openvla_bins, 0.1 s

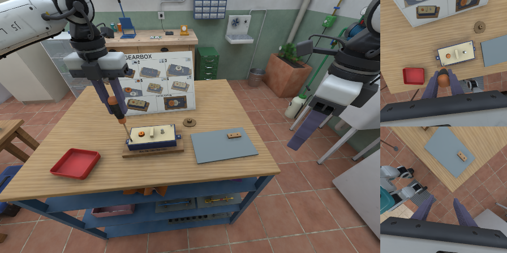R 282 26 374, 0 71 70, 72 -49 49, 64. L -232 -56 467, 0 71 70, 100 -2 2, 29. Camera 1369, 0 -71 -70

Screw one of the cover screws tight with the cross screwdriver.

128 128 128 128 128 128 128 127 128 128 128 95 95 0
